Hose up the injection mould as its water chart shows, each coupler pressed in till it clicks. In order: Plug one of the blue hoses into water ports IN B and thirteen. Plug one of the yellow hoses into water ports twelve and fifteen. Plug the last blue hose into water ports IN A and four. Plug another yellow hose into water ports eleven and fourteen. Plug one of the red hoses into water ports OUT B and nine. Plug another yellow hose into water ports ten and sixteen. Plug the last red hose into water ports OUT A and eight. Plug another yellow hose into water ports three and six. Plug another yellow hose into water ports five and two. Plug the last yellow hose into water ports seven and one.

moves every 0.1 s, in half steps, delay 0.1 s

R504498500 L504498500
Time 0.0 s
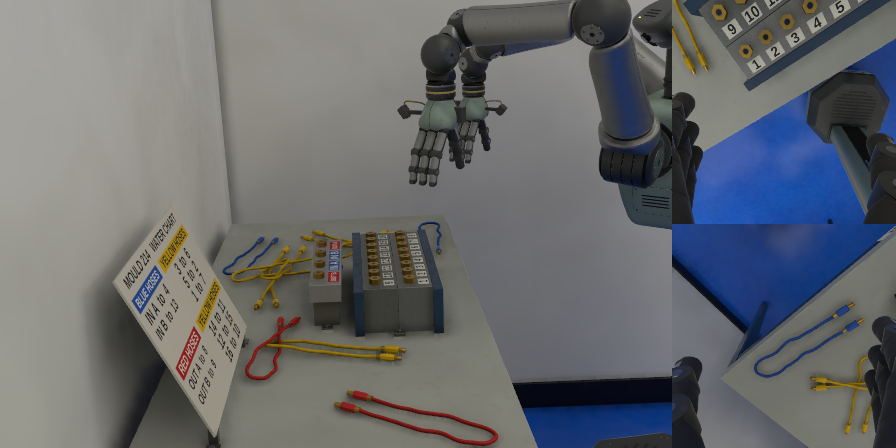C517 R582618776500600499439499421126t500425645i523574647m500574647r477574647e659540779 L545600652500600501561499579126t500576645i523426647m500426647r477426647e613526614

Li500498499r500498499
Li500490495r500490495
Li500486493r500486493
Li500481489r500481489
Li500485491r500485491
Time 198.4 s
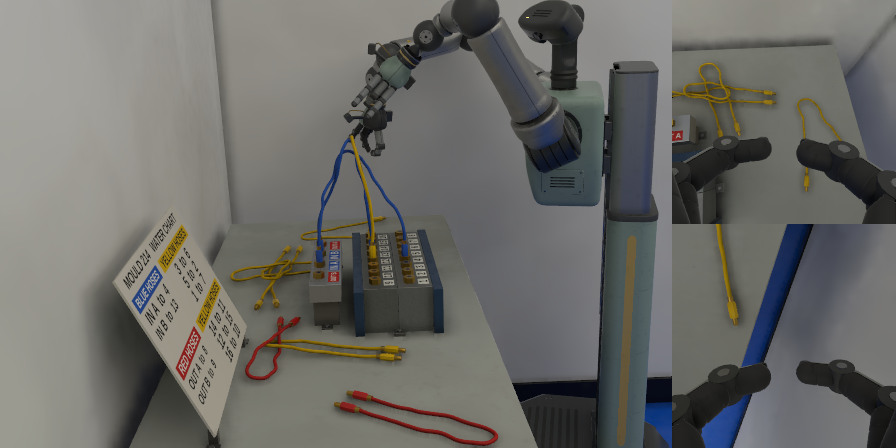C517 R516632848486598513460483590017t500481629i523603629m500516631r477603629e597549860 L511582769432571518521496598017t500518629i523400631m500484630r477400631e569524683

hold
hold
hold
R495514474502500494500
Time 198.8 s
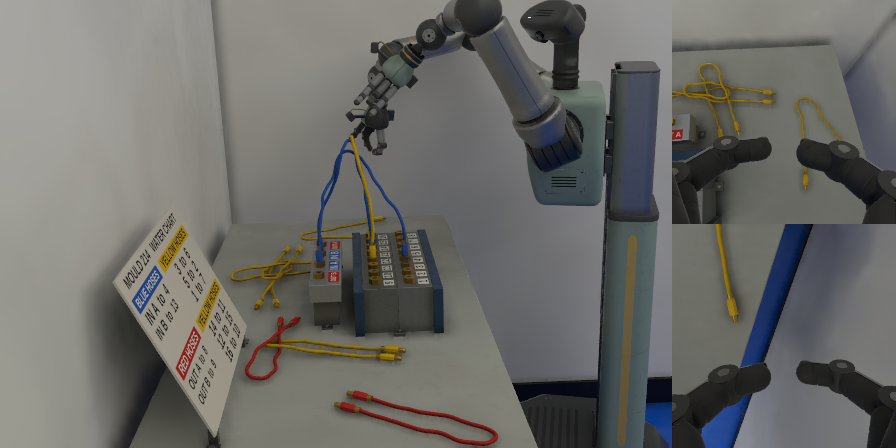C517 R517632849486598512461483590017t500481629i523603629m500516631r477603629e597549860 L513582769431570518521496598017t500518629i523400631m500484630r477400631e570524683

R490534450502502488500e448504452
R481558435501502484500e429510431
R479574433503502482500
R484590445503500484500
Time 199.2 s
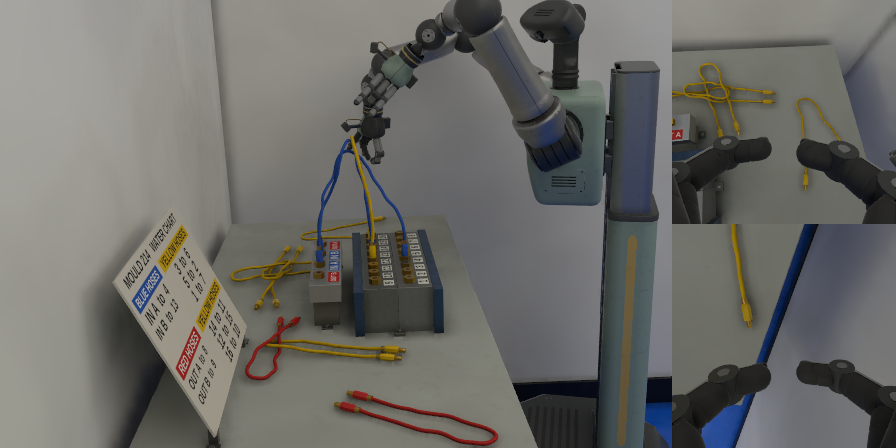C517 R515639840494599513460485591017t500481629i523603629m500516631r477603629e589550851 L513582769431570518521496598017t500518629i523400631m500484630r477400631e570524683

R491592466502500488500
R497578484500500492500
R500556492500500496500
R500528496
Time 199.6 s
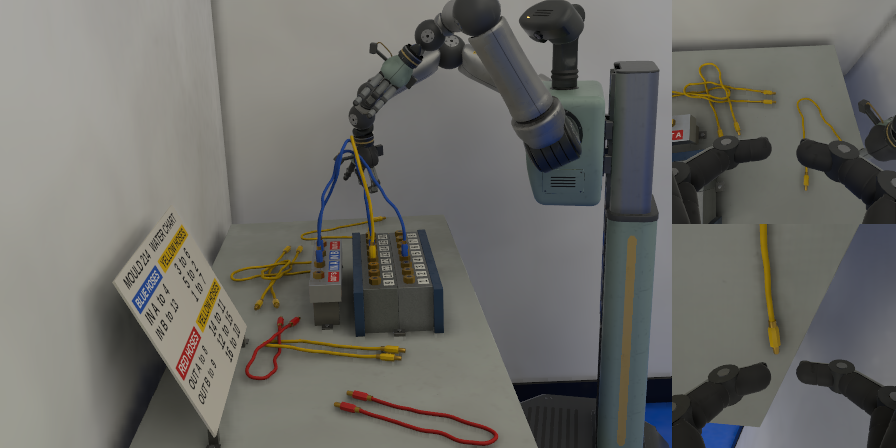C517 R512658832504599515459488590017t500481629i523603629m500516631r477603629e576560842 L512582769431571518521496598017t500518629i523400631m500484630r477400631e570524683

hold
hold
hold
R500520500
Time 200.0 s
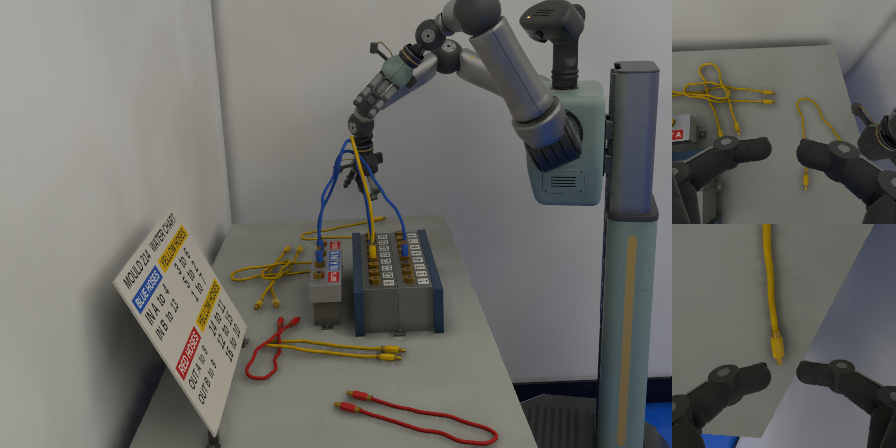C517 R512662832505599515459488590017t500481629i523603629m500516631r477603629e575562841 L513582769431570518521496598017t500518629i523400631m500484630r477400631e570524683

R498544498
R498560496500498500500 L502498500
R498560498
R502554498500498500500
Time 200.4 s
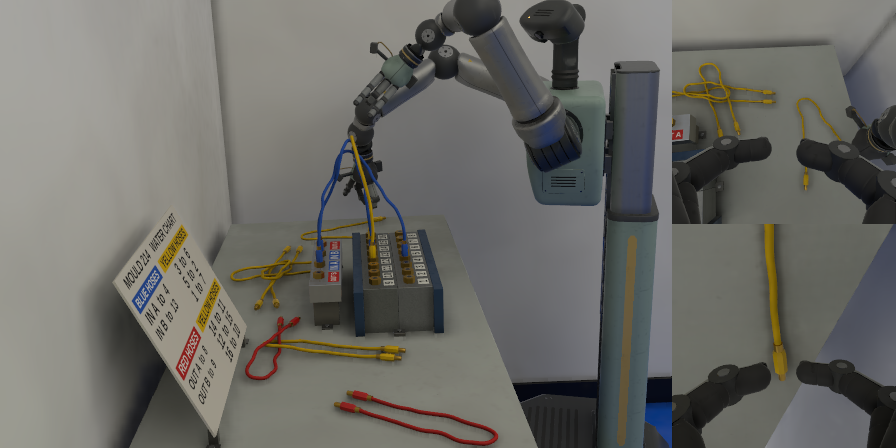C517 R511670831505599515458488590017t500481629i523603629m500516631r477603629e572567841 L513582769431571518521496598017t500518629i523400631m500484630r477400631e570524683

R502544498
R502538500
R502534500
R502520500
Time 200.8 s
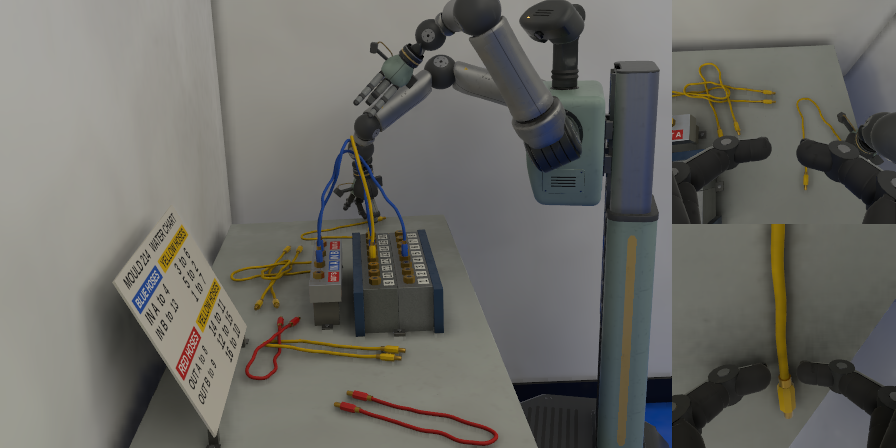C517 R511681831505599515458488590017t500481629i523603629m500516631r477603629e570574841 L513582769431570518521496598017t500518629i523400631m500484630r477400631e570524683

hold
Rt500498503
Rt500497504
Rt500497505
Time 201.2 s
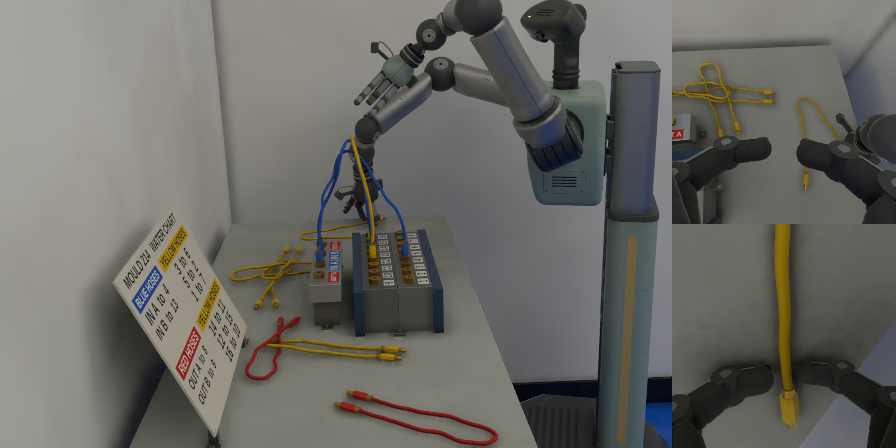C517 R511682831505599515458488590015t500484626i523603629m500516631r477603629e569575841 L513582769431570518521496598017t500518629i523400631m500484630r477400631e570524683

hold
Rt500498504m500498500
Rt500502503m500495500
hold
Rt500502503m500495500
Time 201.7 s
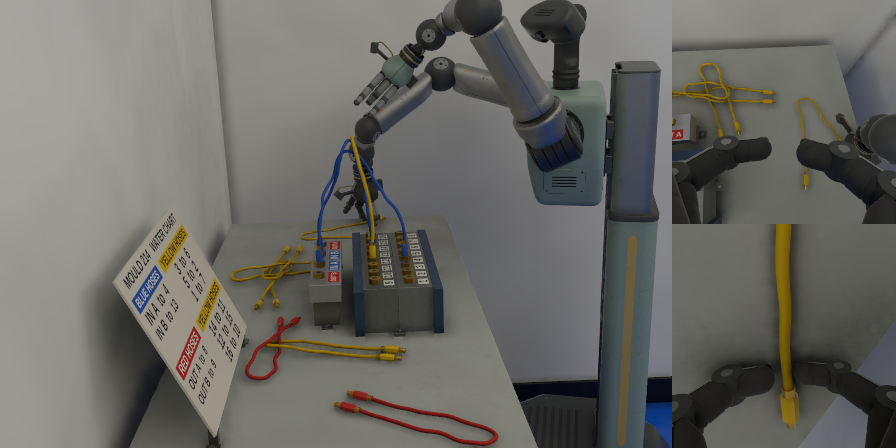C517 R511682831505599515458489590011t500485626i523603629m500514631r477603629e570575841 L513582769431570518521496598017t500518629i523400631m500484630r477400631e570524683

Rt500502502m500495500
Rm500495500
Rt500502502m500495500
hold
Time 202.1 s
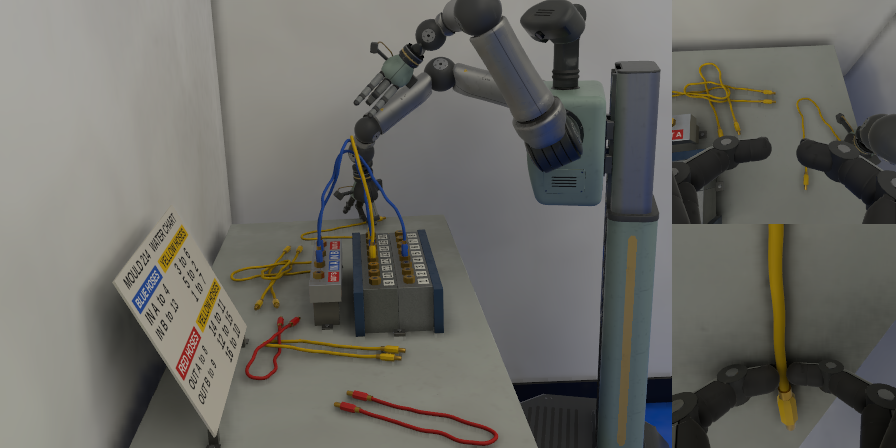C517 R511682831504599515458488590004t500488627i523603629m500509630r477603629e569575841 L513582769431570518521496598017t500518629i523400631m500484630r477400631e570524683

R504508502t500502502m500495500
Rt500499502m500497499r500499501
Rt500501500i500498502m500494497r500497503
Rt500503499i500494505m500491495r500494505
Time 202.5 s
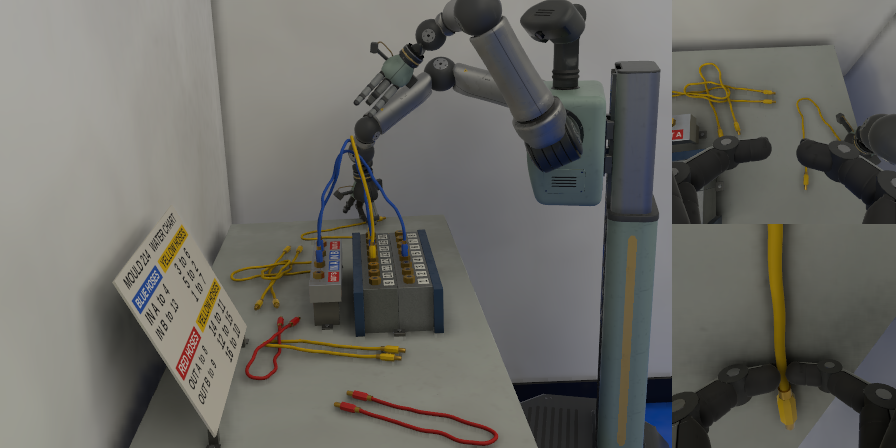C517 R511682831504599515458488590003t500488627i523603629m500509631r477603629e569575841 L513582769431570518521496598017t500518629i523400631m500484630r477400631e570524683

Ri500492506r500493506
Ri500493505r500494505
Ri500494505r500494505
Ri500493504r500493505
